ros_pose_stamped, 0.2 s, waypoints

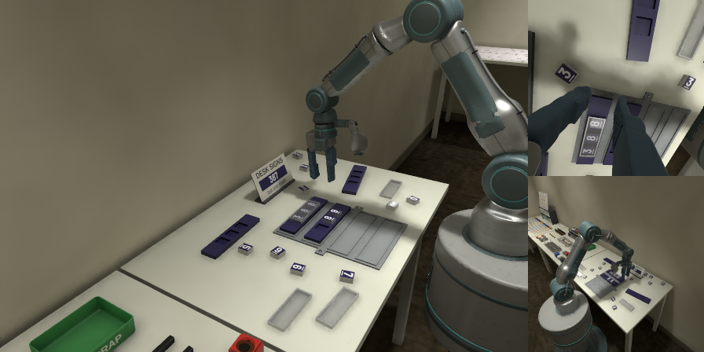R 529 -43 87, -16 0 -99, -99 -6 16, 40. Base. Camera -31 1035 678, 54 -72 -44, -80 -60 -1
pose: {position: {x: 0.5288, y: -0.0428, z: 0.0869}, orientation: {x: 0.726, y: -0.683, z: -0.060, w: 0.054}}
gripper: {position: 0.0404}
base: {forward: 0.0000, left: 0.0000, turn_left: 0.000}

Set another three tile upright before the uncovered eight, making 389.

pose: {position: {x: 0.6660, y: -0.1725, z: 0.0739}, orientation: {x: 0.730, y: -0.680, z: -0.057, w: 0.053}}
base: {forward: 0.0010, left: -0.0004, turn_left: 0.000}
